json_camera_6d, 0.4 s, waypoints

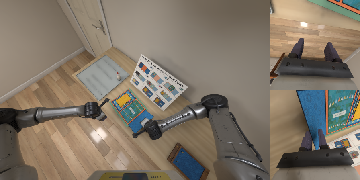R 69 247 656, -19 18 97, -60 -80 3, 22. L -250 183 677, 0 41 91, 71 65 -29, 64. Base. Head 0 66. Camera 802, 0 -41 -91
{"right": {"position": [0.069, 0.247, 0.656], "rotation": [-0.776, 0.577, -0.256, -0.603, -0.798, 0.028], "gripper": 0.022}, "left": {"position": [-0.250, 0.183, 0.677], "rotation": [0.709, -0.643, 0.289, 0.705, 0.648, -0.288], "gripper": 0.064}, "base": [0.000, 0.000, 0.000], "head": [-0.001, 1.149]}

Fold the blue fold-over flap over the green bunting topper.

{"right": {"position": [0.030, 0.193, 0.653], "rotation": [-0.774, 0.580, -0.254, -0.632, -0.729, 0.262], "gripper": 0.022}, "left": {"position": [-0.250, 0.183, 0.677], "rotation": [0.709, -0.643, 0.289, 0.705, 0.648, -0.288], "gripper": 0.064}, "base": [0.000, 0.000, 0.000], "head": [-0.002, 1.149]}
